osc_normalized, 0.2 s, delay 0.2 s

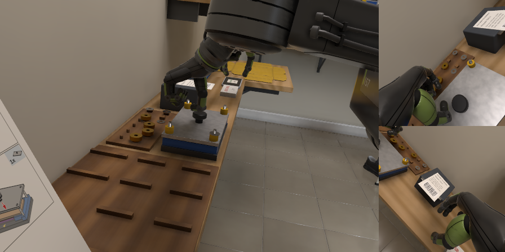R 384 -365 112, 0 0 -100, 97 25 0, 43, tips 15 18 125, 24 75 126, 6 76 125, -10 40 66, -22 39 60. L 471 -39 73, -2 -7 -100, -95 32 0, 16, tips 17 -25 106, 17 -69 108, 6 -44 74, -10 -40 66, -21 -39 60. Base. Camera 330 717 327, 15 -92 -35, -98 -20 10

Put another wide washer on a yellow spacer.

[0.000, 0.000, 0.000, 0.000, 0.000, 0.000, 0.11, 0.000, 0.000, 0.000, 0.000, 0.000, 0.000, 0.000, 0.000, 0.000, 0.000, 0.000, 0.000, 0.000, 0.000, 0.000, 0.162, -0.159, -0.086, -0.052, 0.044, -0.114, 0.66, 0.000, 0.000, 0.000, 0.000, 0.000, 0.000, 0.000, 0.000, 0.000, 0.000, 0.000, 0.000, 0.000, 0.000, 0.000, 0.000, 0.000, 0.000]
